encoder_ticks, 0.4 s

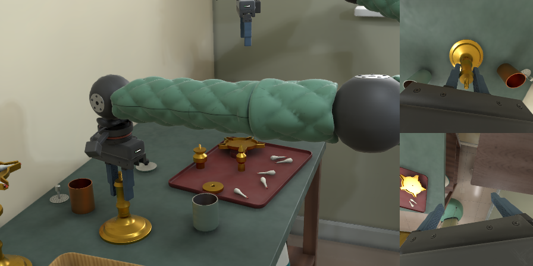R joints 111 74 -96 110 -80 101 -143, 665 -496 1079, 0 0 -100, 0 -100 0, 110. L joints 96 27 -101 65 -82 84 90, 995 179 914, 0 0 -100, 79 -61 0, 29. Torso joints 578. Camera 839 1219 1457, -1 -93 -37, -100 3 -4
3312,2895,956,3303,1138,3200,415,110,3141,2356,896,2792,1119,3003,3071,29,578

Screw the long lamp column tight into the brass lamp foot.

3312,2896,956,3303,1138,3200,415,110,3132,2356,912,2792,1107,3013,2466,0,578
